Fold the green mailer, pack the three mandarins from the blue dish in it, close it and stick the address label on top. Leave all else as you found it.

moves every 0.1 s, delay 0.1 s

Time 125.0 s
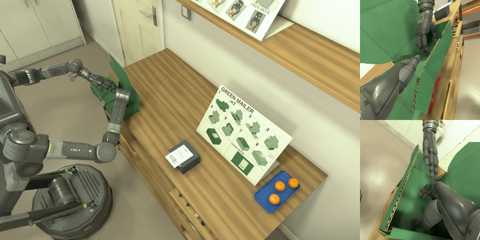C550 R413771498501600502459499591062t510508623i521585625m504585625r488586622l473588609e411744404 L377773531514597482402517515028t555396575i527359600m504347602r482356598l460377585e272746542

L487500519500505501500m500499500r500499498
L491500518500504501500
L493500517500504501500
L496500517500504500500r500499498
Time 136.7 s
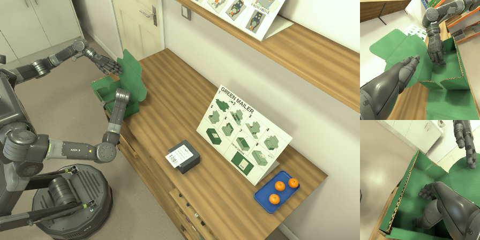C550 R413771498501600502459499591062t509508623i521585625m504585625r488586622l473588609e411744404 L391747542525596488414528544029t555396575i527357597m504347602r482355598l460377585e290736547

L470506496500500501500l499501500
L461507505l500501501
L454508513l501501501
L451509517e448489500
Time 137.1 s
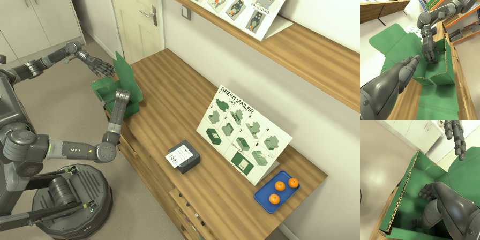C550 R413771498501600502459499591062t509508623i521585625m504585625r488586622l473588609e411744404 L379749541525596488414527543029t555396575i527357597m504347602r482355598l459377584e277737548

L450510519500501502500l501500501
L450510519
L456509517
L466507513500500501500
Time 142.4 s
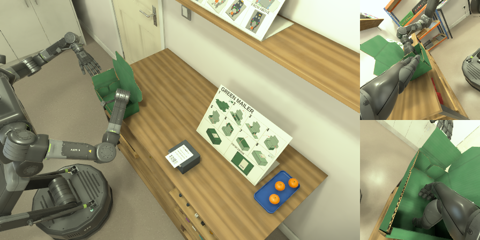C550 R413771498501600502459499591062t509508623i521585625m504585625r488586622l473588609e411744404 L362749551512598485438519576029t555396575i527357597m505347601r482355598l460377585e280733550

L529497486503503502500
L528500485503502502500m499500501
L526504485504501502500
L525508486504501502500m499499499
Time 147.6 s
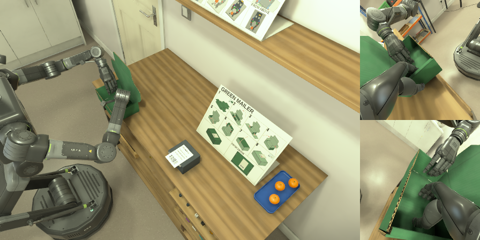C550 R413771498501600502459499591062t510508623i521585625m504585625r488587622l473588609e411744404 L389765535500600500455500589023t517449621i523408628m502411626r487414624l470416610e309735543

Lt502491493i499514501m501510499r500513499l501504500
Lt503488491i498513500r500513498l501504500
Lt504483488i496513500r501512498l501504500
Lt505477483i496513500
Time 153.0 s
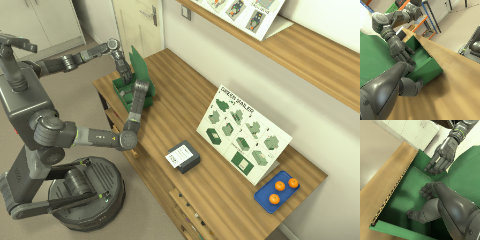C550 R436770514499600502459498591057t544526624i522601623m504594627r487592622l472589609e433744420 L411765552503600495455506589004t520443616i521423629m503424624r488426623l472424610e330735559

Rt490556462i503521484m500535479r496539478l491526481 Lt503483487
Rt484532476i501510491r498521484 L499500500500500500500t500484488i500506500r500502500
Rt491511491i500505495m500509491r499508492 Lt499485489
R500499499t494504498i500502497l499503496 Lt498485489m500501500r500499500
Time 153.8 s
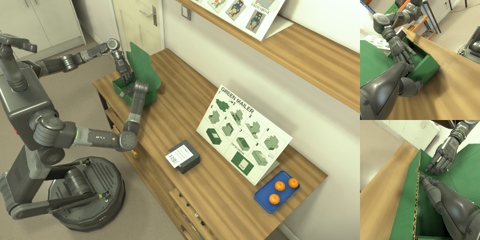C550 R435771514499600503459497591028t556604574i526641600m504653602r482645598l460623585e433745419 L411764552503600495455506589003t520441615i520421629m502424624r487427623l472424610e330735559

Rl500499500 L501501499502502501500
Ri501504495 L501501499502503502500
Rl500500499 L501501499502503502500
Ri500499500l500501499 L501501499
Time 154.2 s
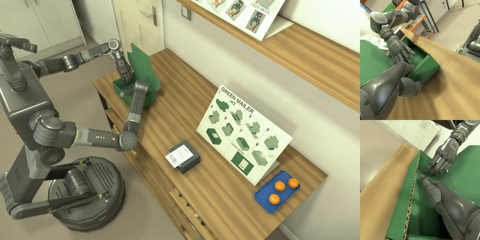C550 R435771514499600503459497591028t556604574i526641601m504653602r482645598l460622586e433745419 L412765552501600497458503591003t520441615i520421629m502424624r487427623l472424610e333734558

Ri500503496 L501501499501502501500
hold
hold
hold
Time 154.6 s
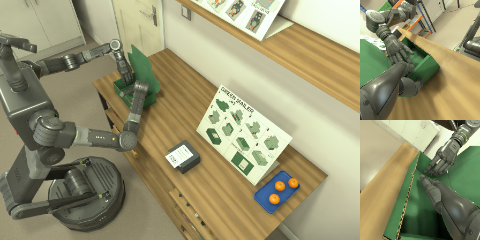C550 R435771514499600503459497591027t556604574i526640601m504653602r482645598l460623585e433745419 L412766552499600499460501592003t520441615i520421629m502424624r487428622l472424610e334734558

hold
R497501501499498502500
R494503502497496504500i500499500
R490506504495493506500i501503496
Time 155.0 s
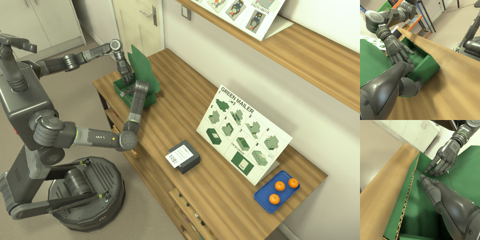C550 R434772514497600502458498591028t556604574i526641601m504653602r482645598l460623585e433744420 L412766552499600499460501592003t520441615i520421629m502424624r487428622l472424610e334734558

R488507505494491507500
R488507506494492506500
R490506507495494505500
R491504507497496503500i500499500
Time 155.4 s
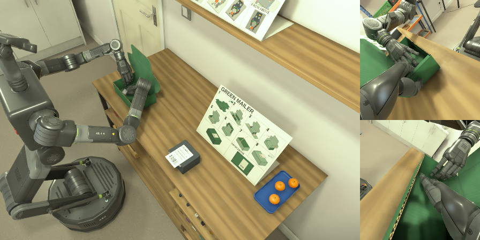C550 R429775517489599493448501585028t556604574i527641601m504653602r482645598l460623585e431743427 L412766552499600499460501592003t520441615i520421629m502424624r487428622l472424610e334734558

R492502507i500503496
R494503506500499500500
R495504506
R497506503
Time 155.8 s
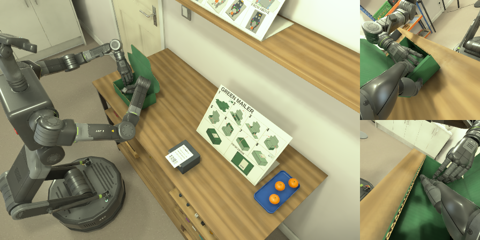C550 R427777519487599490445501584028t556604574i526640601m504653601r482645598l460623585e430742432 L412766552499600499460501592003t520441615i520421629m502424624r487428622l472424610e334734558

R498508501m500499501
R499509499i500499500m500499502 L500499499
R499509499i500503496
R498508500
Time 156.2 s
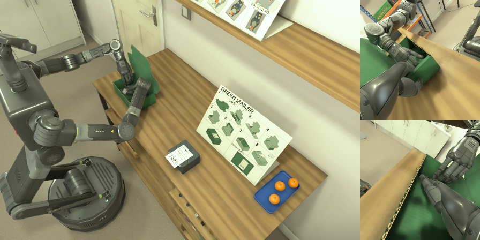C550 R426778520486599493446499584028t556604574i526640602m505655600r483646596l460623585e429743432 L412766552499600499460500592004t519441615i520421629m502424624r487428622l472424610e334734558

Rr499498502
R498506499496500499500i500503495
Ri500499500m498497503r498498503
Ri500502497m497496504
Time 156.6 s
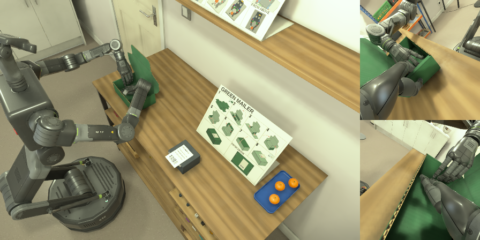C550 R427779520486599494446497584029t556604574i526641600m506655600r483646595l460623585e428744432 L412766553499600499460500592003t519441615i520421629m502424624r487428622l472424610e334734558

Ri500503496r498497504 L500501499500500500500t501492495i500503500m500501500r500501500
Ri501504495m497496505 Lt500501500i500501500m500501500r500501500
Ri501504495r498497504 Li500499500m500499500r500499500l500499500
Ri501503496m497495506r498497504 Lt500501500i500498500m500498500r500498500l500498500
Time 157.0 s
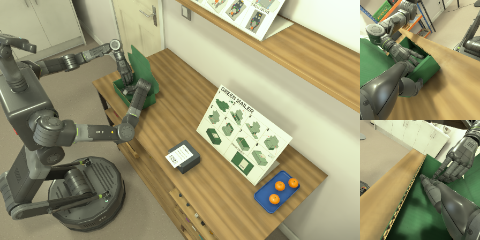C550 R426779520486599495446497584029t556604574i526641600m505655600r483646596l460623585e428744432 L412766552500600499460500592005t520443616i520421629m502424624r487428622l472424610e334734558

Ri500499500r497496504 Lt500501500i500497500m500497500r500497500l500497500
Rr498494506 Lt499502500i500497500m500496500r500496500l500496500
Ri500499500m496494507r497495505 Lt497522506i500487499m500491501r500489499l500493500
R498506499i500504494r497497503 Lt496537508i501478497m501491501r500489499l501493500
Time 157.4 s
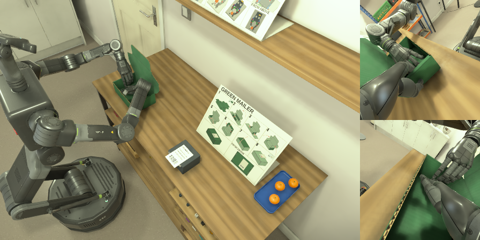C550 R426779521486599495445496584027t556604574i526639602m505654601r483645597l460623585e428744432 L412766552499600499460501592010t519445616i520419629m502420624r487424623l472420610e334734558

Ri500505493 Lt497540507i501471494m501494501l501496500
Ri500505492m496496505 Lt498528503i501467491m501500500l501497500
Ri500503495m497494506 Lt499515501i501465488m501501500
Ri500499500r498496504 Li500476489
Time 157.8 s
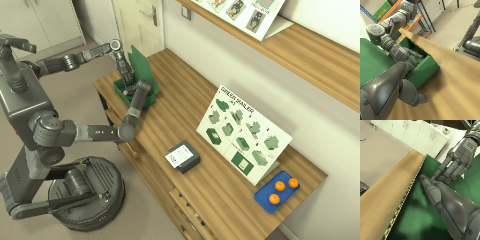C550 R426779521485599495445496584029t556604574i527641600m504655600r482646596l460623585e428744432 L412766553499600499460500592068t516487624i522394624m503414625r487414622l473413610e334734558

Ri499503496m498492508 L500499498t500503500l500499499
Ri499504494m498494506r499496504 L500498498i500489494
Ri499506492m498493507r499496504 L500494497500499500500t500501500i501493496
Ri498505492 L500487496500496500500i501495497
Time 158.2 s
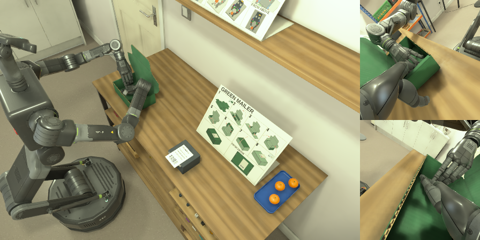C550 R426779521485599495445496583028t556604574i528640601m503654600r481645597l460623585e428744432 L412766553499600499460500591076t515491624i521385620m504414625r487414622l473412609e334734558

Ri498505492r500496505 L500476495501491499500i501497498
Ri498504493m499493508r500495505 L500467495501486499500i501498499l500501500
Ri500500499 L497466499501485500500i500504502
Rr500496504 L494471504500489500500i500507503
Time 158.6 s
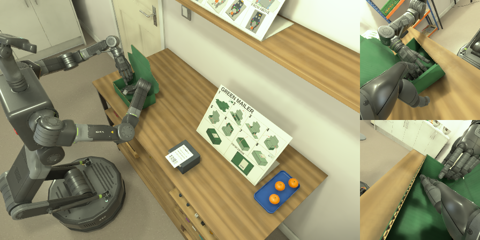C550 R426779521486599495445496584029t556604574i526643598m504654601r482645597l460623585e428744432 L412756551500600500447500585077t515492625i522386621m504414625r487414622l473412609e331733560

Ri501499500r500496504 L493480507500494500500i499508503
Ri501499500 L493488508
Ri501503496 L494494507500499500500
Rm498493507 Li500498499
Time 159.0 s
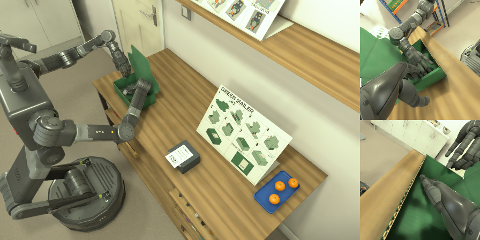C550 R426778521486599495445496584027t556604574i526639602m504654602r482644597l460623585e428744432 L409749554500600500440500580070t515492625i521398625m504414625r487414622l473412609e328730562

Ri501505494r499497505 Li500498499
L500499499i500499500
Ri500503496m498493508r499496505 Li500499500
Ri500499500 Li501500499
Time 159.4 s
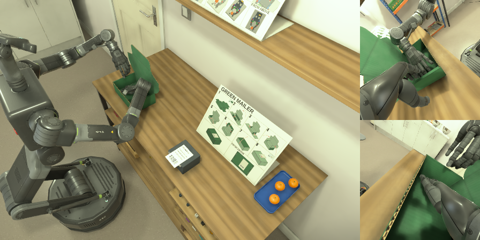C550 R426778521486599495445496584028t556604574i527641600m504654601r482645598l460623585e428744432 L409749555500600500440500580070t515492625i520399626m504414625r487414622l473412609e328730562

Li501502500
Ri500503496r500494506 L499499500i500504500
Rm498493507r500495505 L498499500i500499499
Ri500505494 Li500500498
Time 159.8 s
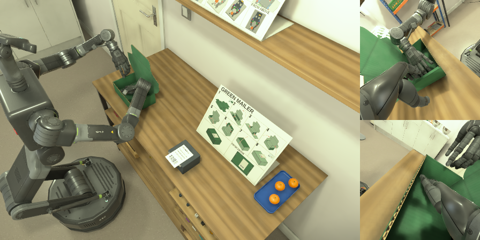C550 R426778521486599495445496584027t556604574i526640601m505653602r482644599l460623585e428744432 L408749555500600500440500580066t515492625i521406628m504414625r487414622l473412609e328730563

Rr499497503 Li500498498
Li500503498
Rr499497503 Li500504499
Ri500499500 Li500505500
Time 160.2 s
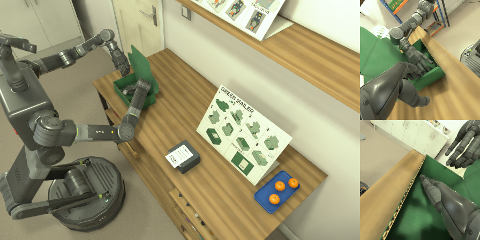C550 R426778521486599495445496584028t556604574i526641600m505653602r482645598l460623585e428744432 L408749555500600500440500580066t515492625i521407626m504414625r487414622l473412609e328730563

Ri501502497r499497503 Li500505500
Ri501503496 L498502500500501500500i500505500
L497506501500502500500
L498509502
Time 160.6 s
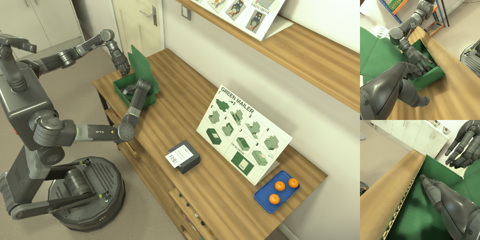C550 R426778521486599495445496584027t556604574i527640601m505654602r482645598l460623585e428744432 L408750555500600500441500581063t515492625i521413625m504414625r487414622l473412609e327730563

Ri500503496 L499509501
L500509500
L499512500
L499515500
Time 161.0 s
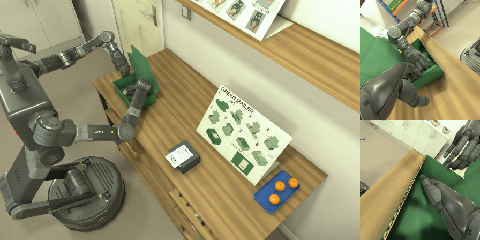C550 R426778521486599495446496584028t556604574i526641601m504654602r482645597l460623585e428744432 L408752555502600499442501581062t515492625i521415625m504415624r487414622l473412609e327732562

Rr500497503 L499518500
L500518500m500499502
L500517499
L500516499m500498504
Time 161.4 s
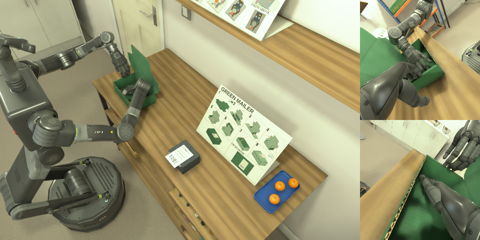C550 R426778521486599495446497584028t556604574i526641601m503654602r481645597l460623585e428744432 L408753555503600498442504581061t515492625i521416625m504416623r487414622l473412609e326732562

Rm499492508r501497504 L500516498i501498500
L501516498m499496504
L501516498i501496501m499494505
Rm500492508r501497503 Li500495501m499492505
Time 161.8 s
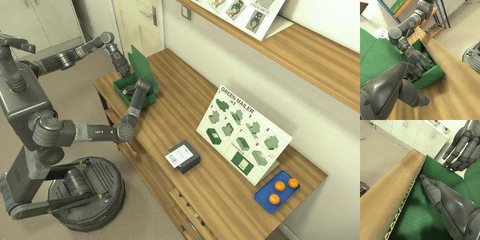C550 R426778521486599495446497584028t556604574i526641601m504653602r482645598l460623585e428744432 L409753554504600498442504581058t515492625i521417625m504419623r487414622l473412609e326733562

Lm499490505
Li500501500m499488506
Rr501497503 Lm499486506
Lm499484506
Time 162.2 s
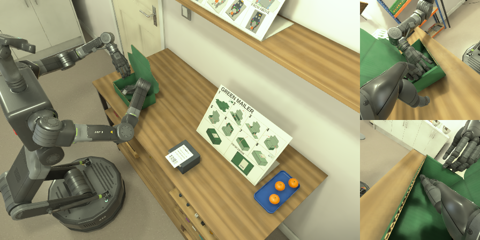C550 R426778521486599495446497584028t556604574i526641601m504653601r482645597l460623585e428744432 L409753553504600498442504581059t515492625i521414626m504421624r487414622l473412609e327733562

Lm499483505
Rr502497504 Lm499482505
Rm500492509 Lm499481504
Lm499481504
Rr501497503 Lm499480504
hold
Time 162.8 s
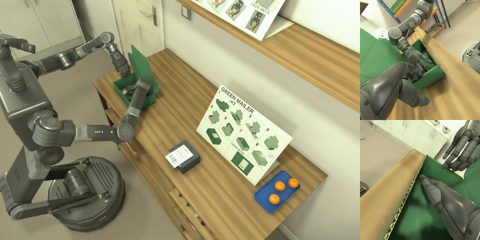C550 R426778521486599495446497584028t556604574i526641601m504653602r483645598l460623585e428744432 L409752554504600498441504581060t515492625i522414626m504419624r487414622l473412609e327733562

Lm498479504
Rm500492508 Lm498479503
Lm498478503
hold
Lm498478503
